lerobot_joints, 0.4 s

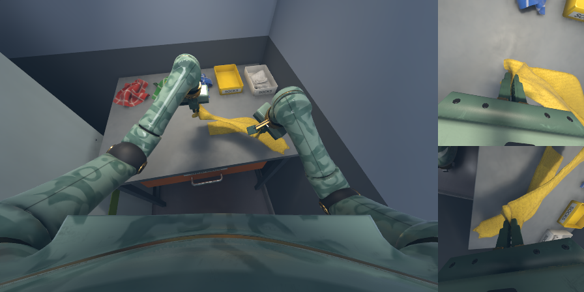R joints 26 18 -27 119 72 -139 -43, 457 -162 930, 36 5 -93, 69 65 30, 4. L joints 48 3 -34 82 65 -132 89, 563 97 930, 25 3 -97, 13 -99 0, 5. Torso joints 364. Base. Head 0 60. Camera 123 0 1384, 50 0 -87, 0 -100 0
{"right_j1.pos": 26.5, "right_j2.pos": 17.5, "right_j3.pos": -27.1, "right_j4.pos": 119.2, "right_j5.pos": 72.0, "right_j6.pos": -138.6, "right_j7.pos": -43.1, "right_grip.pos": 4, "left_j1.pos": 48.3, "left_j2.pos": 3.1, "left_j3.pos": -33.9, "left_j4.pos": 81.9, "left_j5.pos": 64.6, "left_j6.pos": -132.1, "left_j7.pos": 89.4, "left_grip.pos": 4, "t1.pos": 364.3, "forward.pos": 0.0, "left.pos": 0.0, "turn_left.pos": 0.0, "pan.pos": 0.0, "tilt.pos": 60.1}

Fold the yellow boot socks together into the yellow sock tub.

{"right_j1.pos": 26.3, "right_j2.pos": 24.7, "right_j3.pos": -21.0, "right_j4.pos": 116.7, "right_j5.pos": 71.7, "right_j6.pos": -132.9, "right_j7.pos": -55.3, "right_grip.pos": 6, "left_j1.pos": 54.1, "left_j2.pos": -5.8, "left_j3.pos": -37.9, "left_j4.pos": 68.8, "left_j5.pos": 59.7, "left_j6.pos": -126.7, "left_j7.pos": 91.9, "left_grip.pos": 5, "t1.pos": 364.0, "forward.pos": 0.2, "left.pos": 0.1, "turn_left.pos": 0.0, "pan.pos": -0.1, "tilt.pos": 60.1}
